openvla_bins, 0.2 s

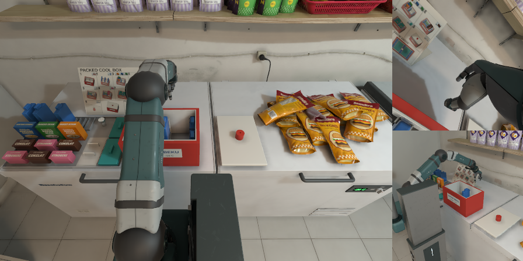R -135 -201 1006, 0 67 74, 0 -74 67, 36, tips 15 11 124, 16 82 125, 6 43 74. Base. Head -90 48. Camera 865, 0 -67 -74

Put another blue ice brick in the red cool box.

128 128 128 128 128 128 96 128 128 128 128 128 128 128 128 128 144 128 128 128 128
